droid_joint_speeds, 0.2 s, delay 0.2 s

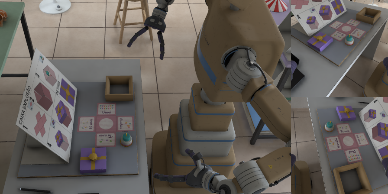R joints 102 38 -89 140 -51 -19 -160, 336 -33 300, 33 65 -68, 94 -27 20, 126, tips 0 -74 146, 0 74 147. L joints 103 123 -102 103 -58 48 123, 251 492 251, 59 -65 -48, -75 -66 -3, 126, tips 0 75 146, 0 -74 147. Torso joints 505. Base. Camera 401 1071 1203, -5 -68 -73, -100 2 5

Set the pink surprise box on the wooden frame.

[0.01, -0.06, -0.01, -0.03, -0.02, -0.01, 0.04, 0.00, 0.000, 0.000, 0.000, 0.000, 0.000, 0.000, -0.01, -0.04, -0.03, -0.08, 0.01, 0.04, -0.04, 0.00, 0.000, 0.000, 0.000, 0.000, 0.000, 0.000, 0.000, -0.018, -0.242, 0.04]
